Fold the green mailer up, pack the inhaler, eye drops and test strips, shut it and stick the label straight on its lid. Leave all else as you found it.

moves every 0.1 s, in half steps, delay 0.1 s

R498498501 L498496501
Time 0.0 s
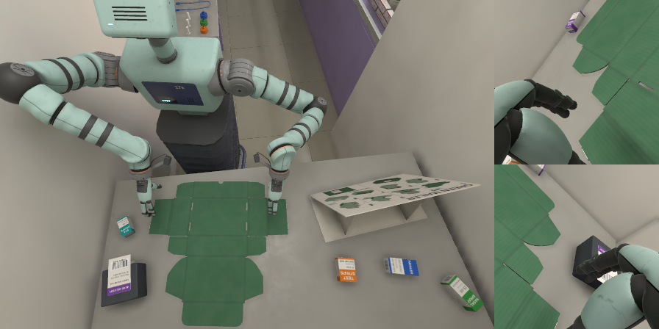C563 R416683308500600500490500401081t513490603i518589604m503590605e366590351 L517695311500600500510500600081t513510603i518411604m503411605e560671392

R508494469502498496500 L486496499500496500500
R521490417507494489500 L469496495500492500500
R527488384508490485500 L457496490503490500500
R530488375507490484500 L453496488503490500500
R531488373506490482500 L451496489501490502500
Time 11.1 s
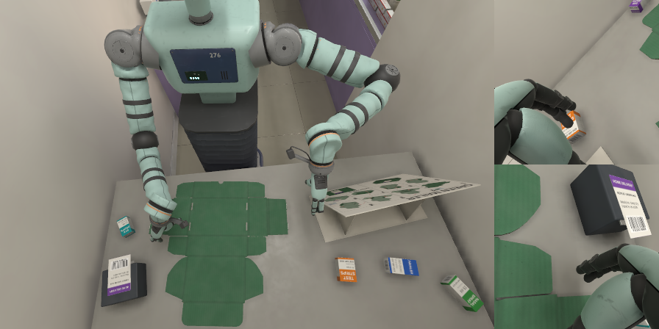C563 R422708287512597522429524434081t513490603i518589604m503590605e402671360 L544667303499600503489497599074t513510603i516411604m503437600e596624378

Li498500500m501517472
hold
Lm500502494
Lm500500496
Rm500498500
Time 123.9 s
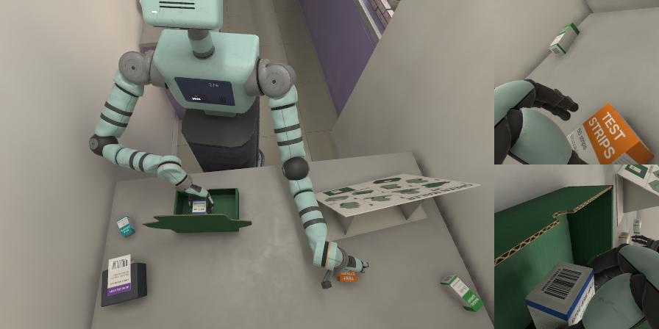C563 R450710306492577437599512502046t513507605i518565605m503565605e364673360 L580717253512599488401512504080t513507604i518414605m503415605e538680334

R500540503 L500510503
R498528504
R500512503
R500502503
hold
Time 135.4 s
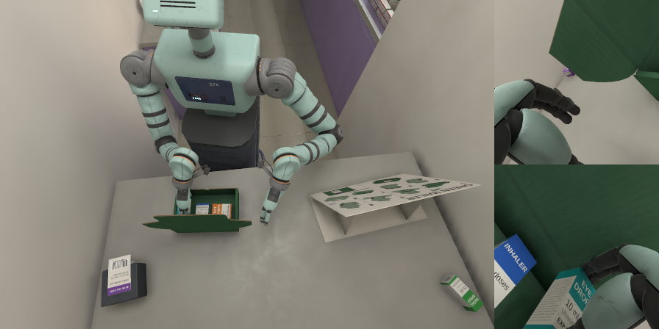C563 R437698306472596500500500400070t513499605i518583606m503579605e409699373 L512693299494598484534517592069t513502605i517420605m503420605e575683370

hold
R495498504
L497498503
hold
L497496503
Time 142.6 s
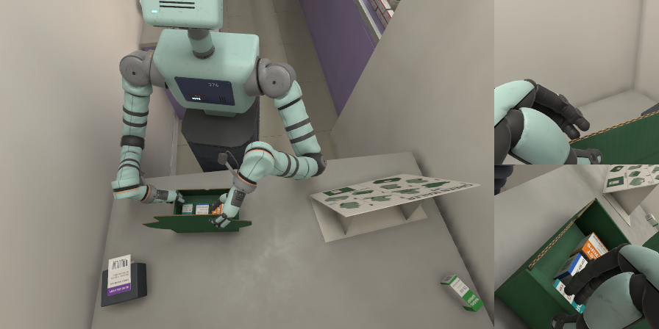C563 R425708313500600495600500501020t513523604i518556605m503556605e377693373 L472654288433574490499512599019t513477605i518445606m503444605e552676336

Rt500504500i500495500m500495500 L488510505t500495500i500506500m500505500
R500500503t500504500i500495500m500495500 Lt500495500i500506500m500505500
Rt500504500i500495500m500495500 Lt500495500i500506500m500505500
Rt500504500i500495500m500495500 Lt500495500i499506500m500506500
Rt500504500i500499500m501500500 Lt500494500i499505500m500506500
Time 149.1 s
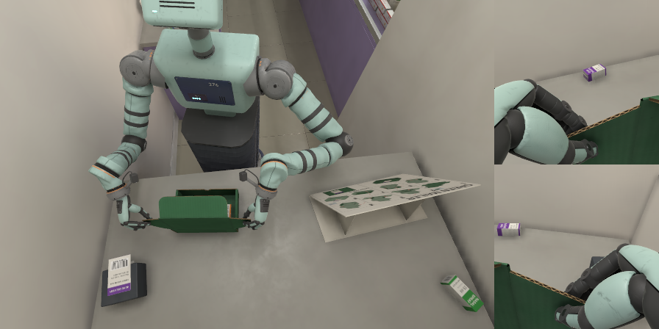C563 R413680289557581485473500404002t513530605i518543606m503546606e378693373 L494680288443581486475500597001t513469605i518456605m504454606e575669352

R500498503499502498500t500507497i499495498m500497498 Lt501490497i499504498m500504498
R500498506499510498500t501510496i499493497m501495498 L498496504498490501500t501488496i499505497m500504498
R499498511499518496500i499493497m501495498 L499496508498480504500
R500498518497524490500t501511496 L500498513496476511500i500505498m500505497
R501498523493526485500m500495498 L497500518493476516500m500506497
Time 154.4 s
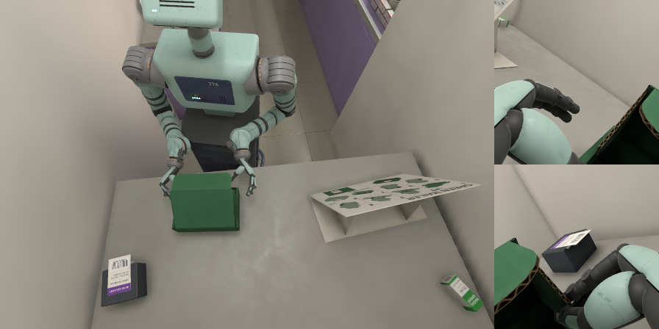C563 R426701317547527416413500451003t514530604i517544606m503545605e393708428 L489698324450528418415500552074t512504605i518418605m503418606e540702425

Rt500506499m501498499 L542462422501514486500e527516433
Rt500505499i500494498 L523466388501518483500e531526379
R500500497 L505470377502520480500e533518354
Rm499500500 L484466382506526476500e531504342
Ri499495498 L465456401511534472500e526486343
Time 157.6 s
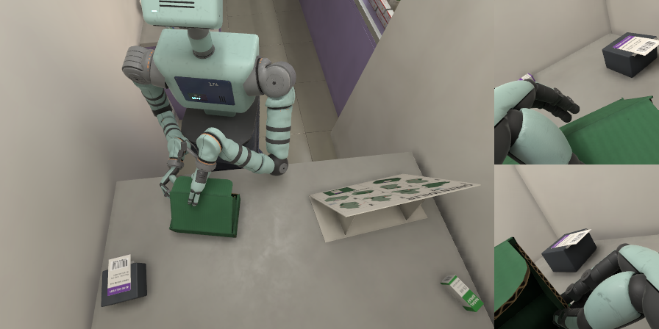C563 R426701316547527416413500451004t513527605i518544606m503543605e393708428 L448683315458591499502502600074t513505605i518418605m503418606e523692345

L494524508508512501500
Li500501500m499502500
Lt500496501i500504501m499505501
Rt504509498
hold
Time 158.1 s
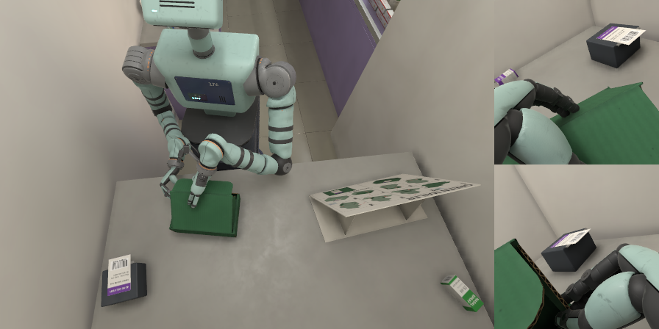C563 R426702317547527416413500451004t510527605i518544606m503543605e393708428 L447687316458591506510498599077t513504605i518417605m504412604e526693345

hold
hold
Rt504506499i500496499 L498506504t499495501i500505501
R500494503t501502500i500499500 L497506503503498497500
R500494506t500499500i500501500m500501500 L496506501
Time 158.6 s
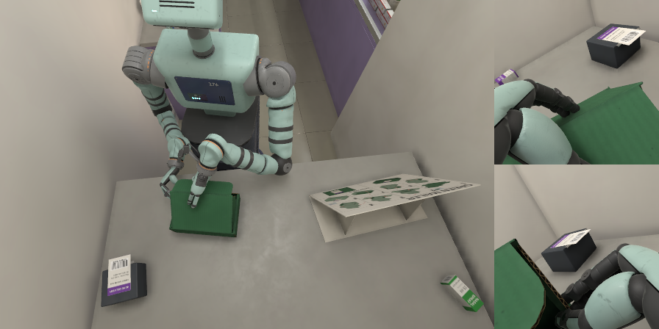C563 R426702317547527416413500451005t510527605i518544606m503543605e393708428 L447687316458591506510498600074t513502605i518418605m505412604e526693345

R499494511t500499500i500501500m500502500 L496506501503498500500t500496500m499506501
R494494526t501498500i500502500m500503500
R485492541t501498500i500503501m500503500
R468484546t502496499i500510500m500508500e467482544
R452476533501498502500t502497499m500508500e450480527 Lt500497501i499502500
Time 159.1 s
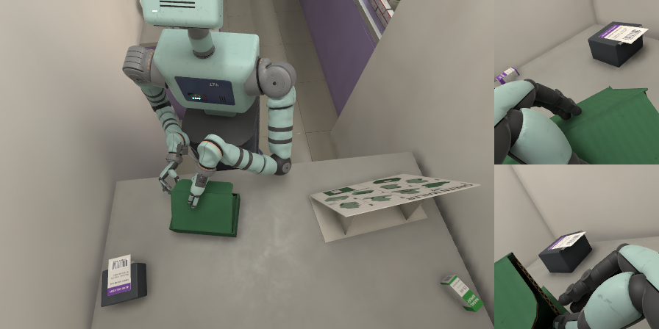C563 R423700323547527416413500451010t510523605i517545606m503546605e391706434 L446688316458591506508497600069t513499605i518421606m504415605e525693345

R453476482512492508500t502500499i500509499e436492462 Le502496496
R466478426523484517500t501503500i500504499e430502391 Lm500504501
R486484394528478521500t501504500e441498351
R501492384529476522500e456486341 Lt501497500
R510496386532474522500e468470340 Lt501496500m500502500
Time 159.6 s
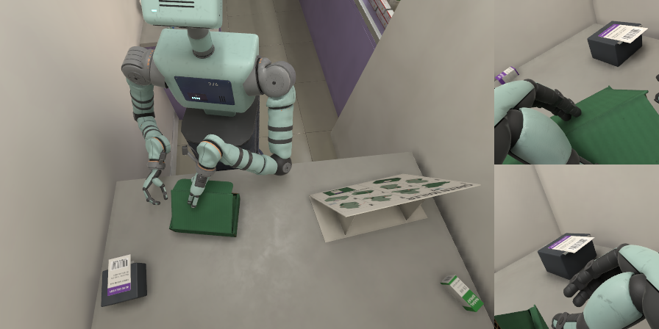C563 R415696305554550432422499438017t512524604i517554605m503554605e373703408 L446688316458591506508497600068t513500606i517423606m504417605e526692344

R518498392535470523500e478456345 Li500501500
R534502405538464523500e489444352 Lt500496500
R549504419541460520500e501434360 Lt500497500
R560508438542454519500 Lt499498500
R570512456543448516500 Lt499500500i500499500
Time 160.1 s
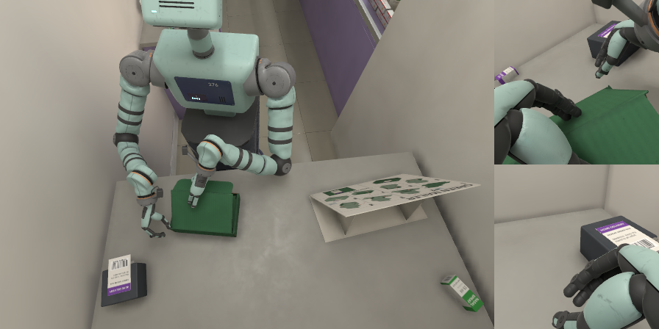C563 R424698283557576470444510418017t513525604i517554605m503554605e370691376 L446688316458591506508497600067t513499605i517423606m504416605e526692344

R574518466540444510500 Lt499501500m500501500
R569524473536444506500
R557532483531450502500 Lt499501499i500499499
R543540495524460500500 Li500498499
R526544509514478501500 Lt499502500
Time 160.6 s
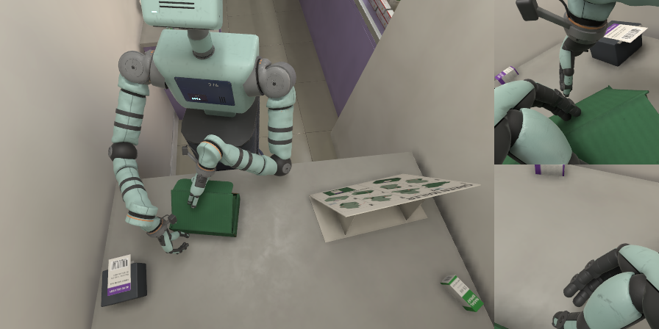C563 R441707277551581529490539408017t513525604i517554605m503554605e384674350 L446688316458591507508497600069t513501605i517422605m504417605e526692345

R510538518 Lm499500500
R503522516500500500500
hold
hold
hold
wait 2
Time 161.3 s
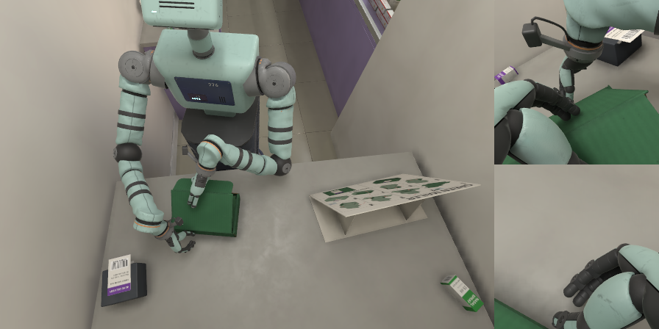C563 R443713279550580532493541409017t513525604i517554605m503554605e385676351 L446688316458591507508496600072t513503605i517420605m504416605e526692345

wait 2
R501496504 L500502503487500500500t500491501i500504501m500502501
R500496506 L500506506476500502500
R498498507 L500508506470500502500t500494501m500503501
R498498507 L498510504469500503500t500497500m500503500
L498510501469500503500
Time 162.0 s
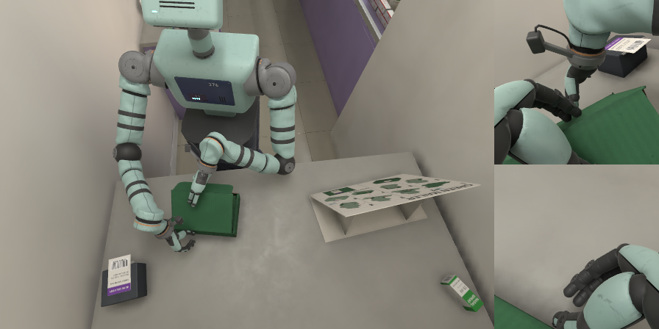C563 R443713280550580532492541409016t513525604i517554605m503554605e385677351 L446690316457590491508514599065t513498606i517424606m504418606e529693346

L499510498467500502500t500498500e533490495
L500510497466500503500t500497500i500501500m500501500e532486491
L499512498467500505500t500496500e529490497
L501518504469500503500i500501500e523496502
Rt499498500 L501524510469500503500i500501500m500501500e521498506
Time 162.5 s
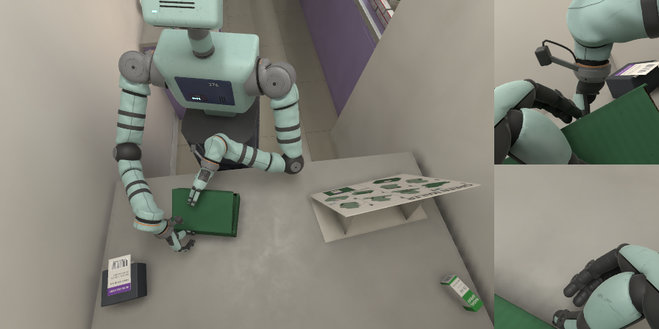C563 R442713280550580532492541409015t513526604i517554605m503554605e385677352 L446693315455582465507543590063t513498605i517425606m504420605e537691346

L500528513470500502500t500496500i500502500e516500507
L501522510477500501500t499496500m500502500
Rt499497501 Li500502500
Rt499496501 Lt499497500i500502500m500502500
L500498503t499496500m500502500
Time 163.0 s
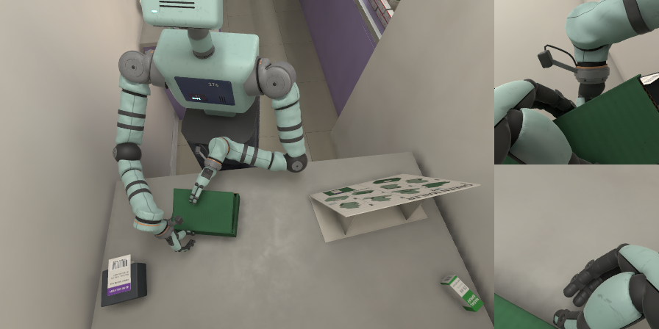C563 R442713280550580532492541409015t513526604i517554605m503554605e385677352 L446698317454573451507559581059t514495605i517426606m504422605e541692347

Li500503500
Lm500502500
L500498500
Rt499497500 Lt498496500
Li500503500
Rt499496500
R500496503 L498500501497500500500
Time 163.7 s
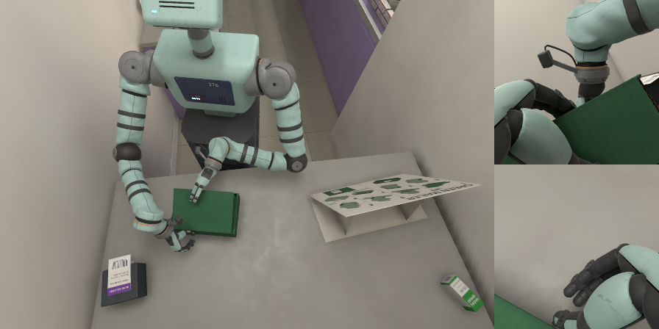C563 R442713280550580532493541409016t513526604i517554605m503554605e385677352 L446698317454573451507559581057t514494605i517427606m504424605e541692348

L498504501496500501500
R501494504 L498512504489500502500t499496500i500503500
Rt500496501 L499520508483500502500m500502500
L500516506487502500500t500495500i500503500
L500506503i500504500
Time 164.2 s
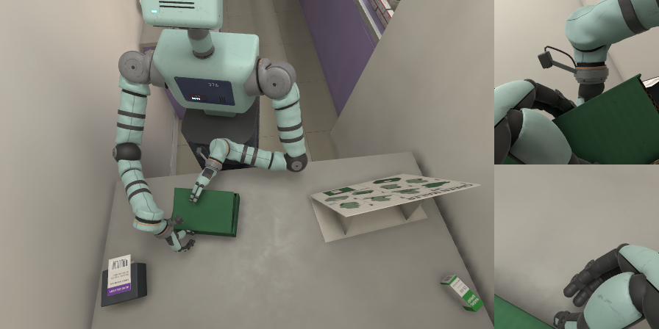C563 R442713280550580532493541409016t512525604i517554605m503554605e384677352 L445700318453569445506565576055t514494605i517427606m504424605e541692349

Lt499498500m500503500
Rt501496501 Li500505500
hold
L508500501514498498500t500499500i500502500m500501500
L520498502537498497500t500501500i500499500m500499500e511496501
L520496504549500495500e510496499
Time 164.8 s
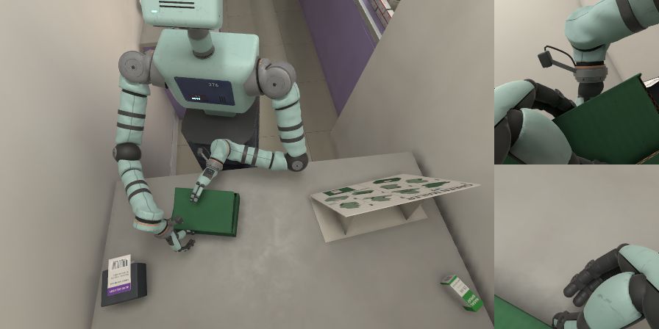C563 R442713280550580532493541409018t513524605i517554605m503554605e384677352 L446700318453570447507563577053t515492605i518427606m504424605e542693349

Rt500498500 L512496505553500494500e497502503
R500494500t500499500 L507502505556500494500e486506502
R499488496 L502508506554500496500m499502500e482506500
R498472489t500502499 L500514506553500497500e479506497
R496450483t500503499 L500520503550500497500m499504500e481502493
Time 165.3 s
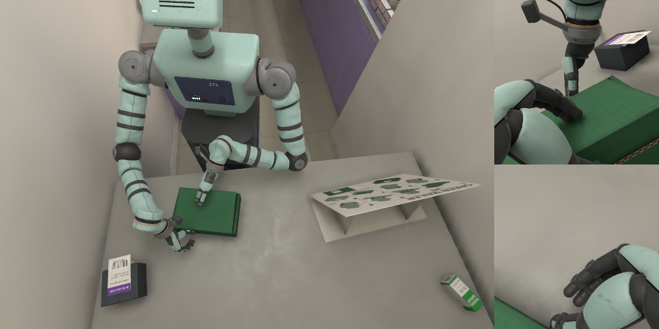C563 R442712280550580532493541409019t513522605i517554605m503554605e385676351 L449702320457589487509518598057t515493605i518426606m505419605e541693349

R479446491 L501516502539500496500m499505500e488498492
R456454504 L500510503524500498500
R425462520 L498508504m497506502
R400468530 L497500505
R419478525500500500500 L497472505502500499500m497508503
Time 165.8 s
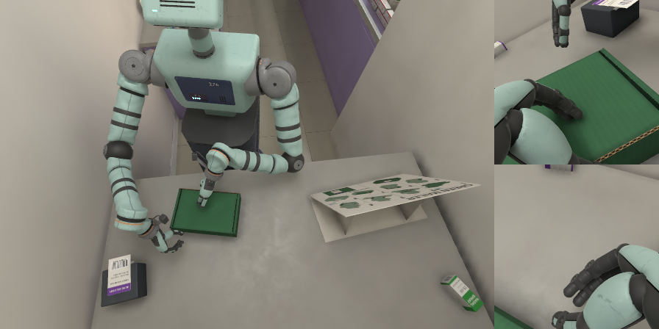C563 R430699280550581531492540409017t513525604i517554605m503554605e373671353 L450704320458590512509490599058t515493605i518426606m507419604e537693347

R465490511 L498436507499500498500m496508502
L503438503497500500500t499503500m499502500
Li500499500m500499499
L501492502t499503500
L500496503t499502499
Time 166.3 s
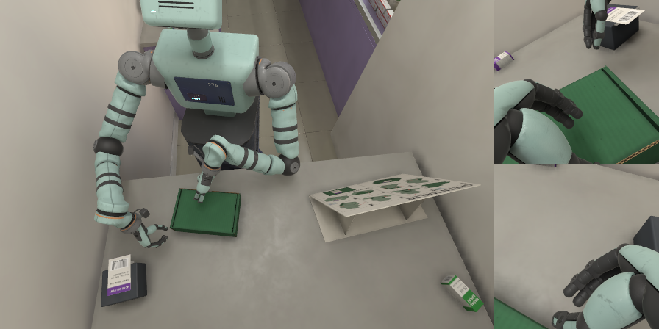C563 R422698282550581532492540409017t513525604i517554605m503554605e370671355 L449694321459590511509491599057t514495605i518426606m503426606e533691344

Lm500499500
Rt499498501i500503501m500499499 Li500499500
Rt499490502i499513502m501491493 Lt499501500
Rt499477501i497525501m501484478
Rt500470499i496530498m502483468
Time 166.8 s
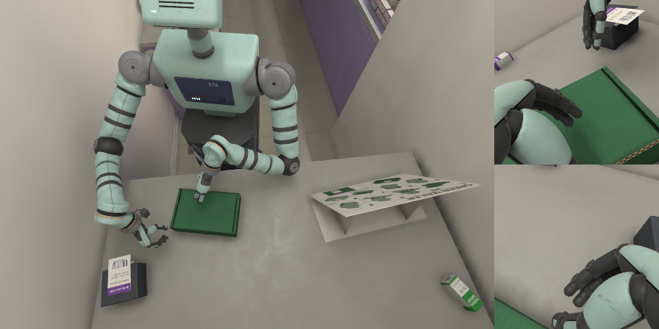C563 R422698282550581532492541409023t512519606i517561607m504549601e370671355 L449694321459590512509491599060t513497604i518425606m503425605e533691344

Rt500474497i496523497m501493469
Rt501484497i498513497
Rm501500491
Rm500499495
R500496503t500502501i500499501m500499496
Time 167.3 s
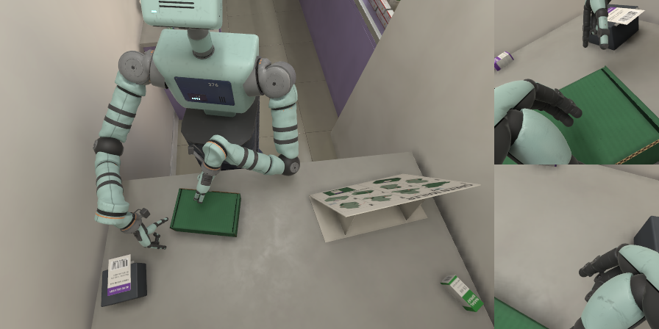C563 R422698282550581532492541409060t513491603i513589604m505537566e370671355 L449694321459590512509491599060t513497605i518425606m503425605e533691344

R485500495479498503500t500511501i500493502
R464506486450496503500t500516501i500489501
R450512485433496505500i500486501
R441516490427500510500t500510500i500488500
R439518497425504514500t500511500i500488500
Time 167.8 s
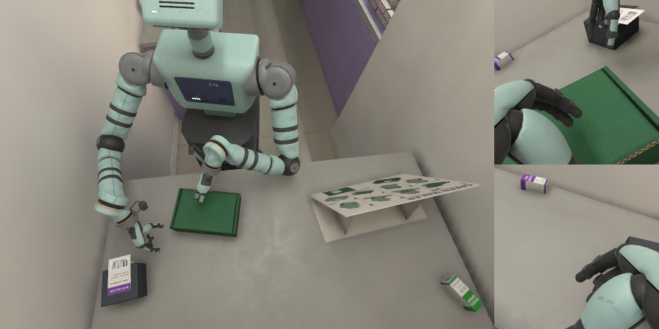C563 R414700278546589500494503400039t513505605i513576605m505536562e364682369 L449694321459590512509491599060t513497605i518425606m503425605e533691344

R441520505426508518500t500507500i500488500
R440520507427512523500t500505500i500494500
R439518505430514526500t500502500i500495500
R438512501435518529500t500502500
R435506495441524532500t500503500
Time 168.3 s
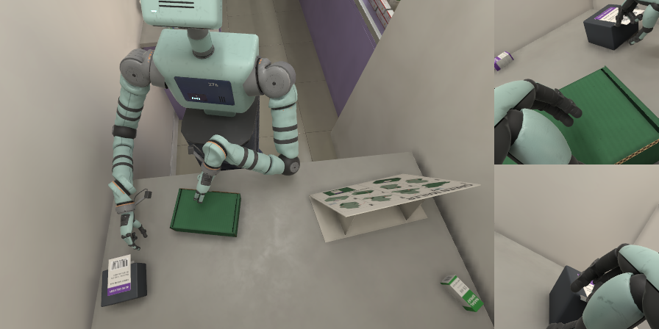C563 R397705276529578445492444417025t513513605i513564605m505536562e365695389 L449694321459590512509491599060t513497605i518425606m503425605e533691344

R443504486448524531500t500505499i500494499
R454504477458524528500t500501500i500499500
R472502482473518518500t500501500
R492500494488508508500
R500498500497502503500
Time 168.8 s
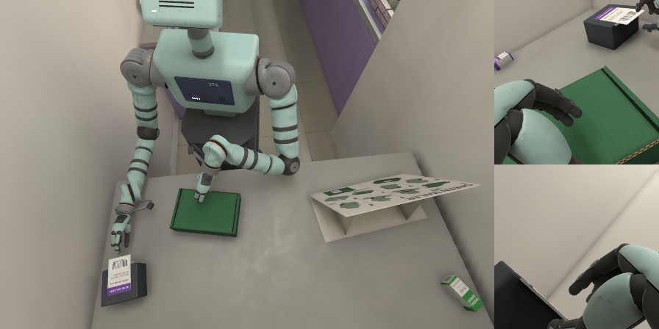C563 R382706271498551414497414449020t513516604i513561605m505536562e385705394 L449694321459590512509491599060t513497605i518425606m503425605e533691344

hold
Rt500501500i500499500
R502500490t500505500i500495500
R505504475
R508506467500502500500t500505500i500495500
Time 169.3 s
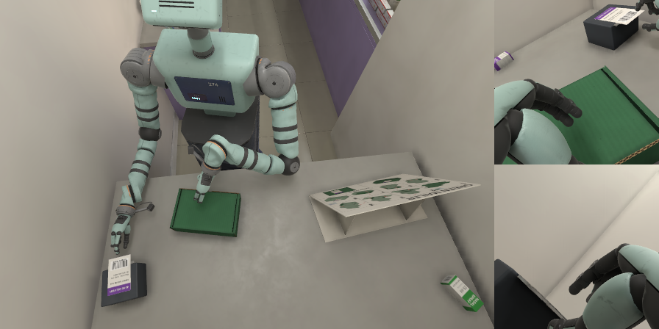C563 R382706270497550413498413450018t513518605i513560606m505536562e386705392 L449694321459590511509491599060t513497605i518425606m503425605e533691344

R507504465t500505500i500495500
R505500478t500504500i500495500
Rt500504500i500494500
R501496502t500504500i500494500
Rt499505500i500494500
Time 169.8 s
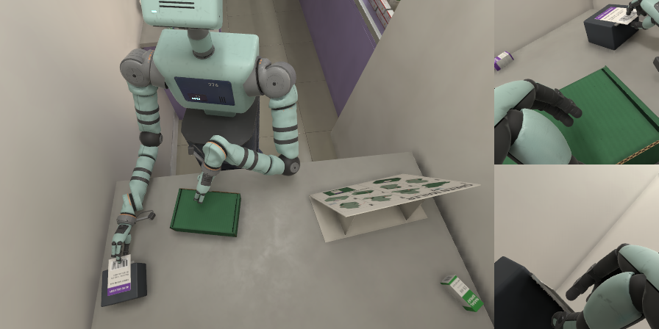C563 R383708263496550413498413450007t513525605i513552606m505536562e389703385 L449694321459590512509491599060t513497605i518425606m503425605e533691344

Rt499505500i500494500
R501498502t500505500i501494500
Rt500505500i501494499
Rt500505500i500498499
Rt500502500i500496499
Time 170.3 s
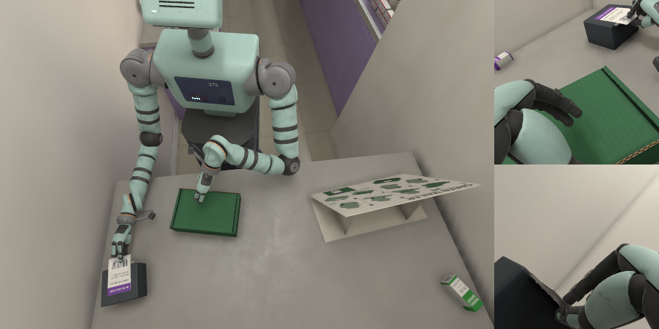C563 R384708263496550413498413450000t513531605i514545606m505536562e389703385 L449694321459590511509491599060t513497605i518425606m503425605e533691344

Rt501507497i502491497m500500499
R500492503t501512495i502486495m500500497
R501482504t502514494i503484493
R501472507t501512495i503484493m500500497
R500460513t501511496m500500497
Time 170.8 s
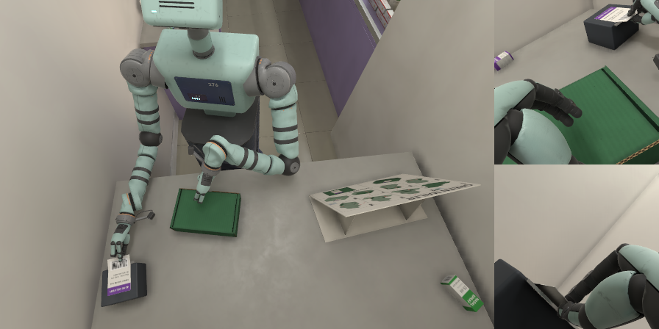C563 R384706263496550413498413450000t513534604i514543605m505536559e389703385 L449694320459590512509491599060t513497605i518425606m503425605e533691344

R501444520
R503430521i502487495m500500497
R503428521
R501430520
R503432521m500500498
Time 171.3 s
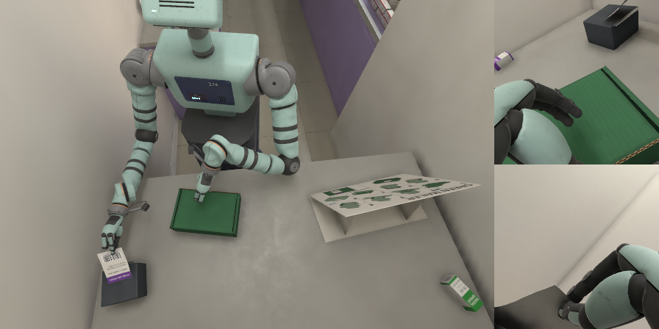C563 R384688268496550414498414450000t512534604i515541605m505536555e383703389 L449694321459590512509491599060t513497605i518425606m503425605e533691344

R502436524
R501456520t502512495m500501498
R501480510
R501494502
hold
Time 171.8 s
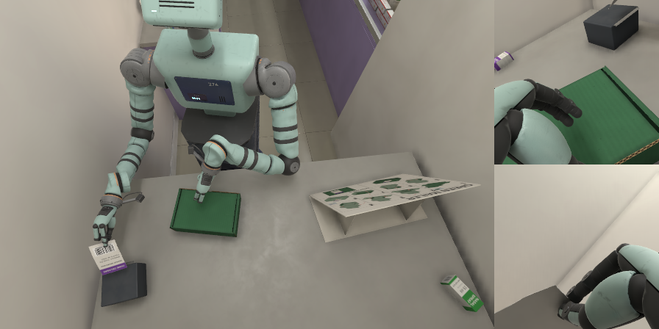C563 R384679272496550414498413450000t512534604i515541605m505537553e379702390 L449694321459590511509491599060t513497605i518425606m503425605e533691344

hold
hold
R541474505507506499500 L513492481493530492500t500496500i500502500m500504500
R582452509516512500500e568508466 L526488457485562486500t500491500i500508500m500510500
R604442511520514502500e559496452 L536486443481574484500t500488500i500510500m500512500
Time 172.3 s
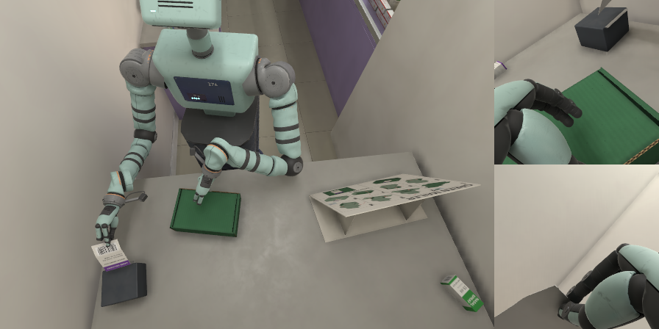C563 R389676272494553416495415447000t513534604i515541605m505537553e383703388 L451693318465593514524494597057t513495605i518425606m503426605e536689342

R608438513520516502500t503512496e544484441 L537486442481574484500t500489500i500510500m500511500
R608444521517516501500e537478439 L534486445480574486500t500496500i500504500m500506500
R605458534513514502500e530478448 L530488448478576487500t500497500i500506500m500503500
R591494557505510509500e504492483 L531490450478574490500t500497500
R575530578498508513500e476506515 L532492451478572490500t500492499i500507499m500504499e503478485
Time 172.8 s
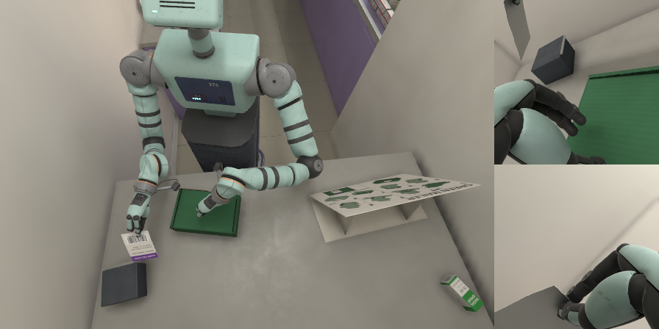C563 R421664281480564426490423436000t513534604i515541605m505537553e395699375 L462691300491599512585502552033t513484605i518438606m503439606e549673334

R566550586491506511500e467510529 L530492456478568490500t500499500i500501500m500501500e493480482
R566554586487508506500e490518538 L524494461481562490500t500499500e489480481
R575546578486510499500e534524542 L515496477488538495500t500502500i500498500
R583536566485510495500t504512495i501488495e562524539 Lm500499500
R573534551486510493500e560518533 L501496502
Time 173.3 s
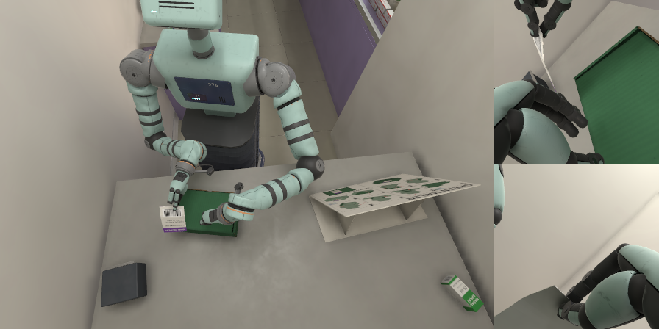C563 R441676302471554421487416448000t513534604i516541605m505537553e399704384 L467690292499600501599501511030t513482604i518439605m503440605e548670330

R554534535489510493500 L500496503499500498500
R528520518
R507506508499500498500i499487494
R497500503
R496498501500500500500
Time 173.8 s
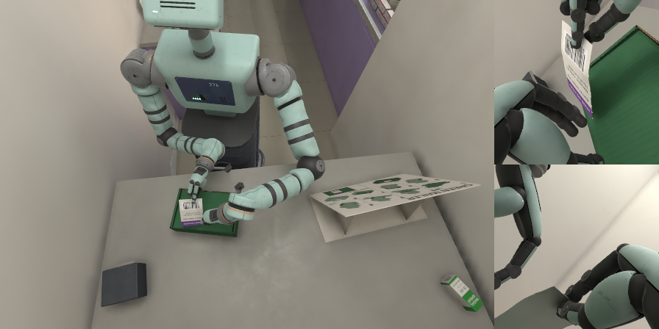C563 R449681307469550419482413453000t513534604i516541605m505537553e406706388 L468690292500600500599500511030t513482604i518439605m503439605e548669330

Ri502489495
hold
R498498501
hold
Ri500487495
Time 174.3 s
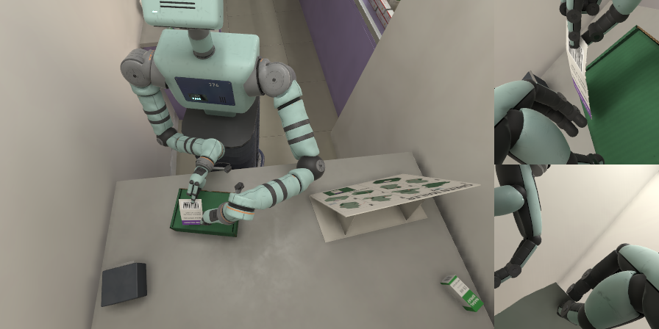C563 R449681306469550419482413453000t514535603i517542605m505537553e406706388 L468690292500600500599500511030t513482604i518439605m503439605e548669330

hold
hold
hold
R498520501
R500542503500498500500
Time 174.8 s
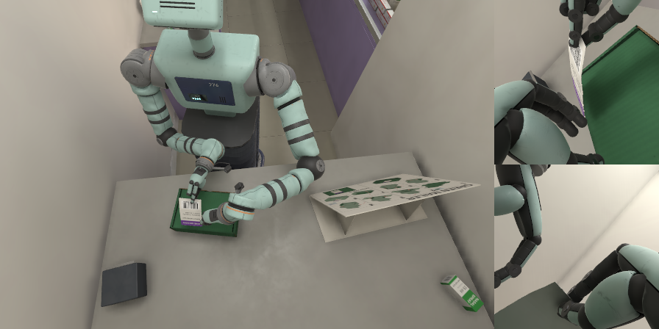C563 R449682306469550419482413453000t513534603i515542605m505537553e406706388 L468690292500600500599500511030t513482604i518439605m503439605e548669330

R502542509
R505532515503498497500
R508528522506500498500
R509528529509500498500
R510528531510500497500e504504523
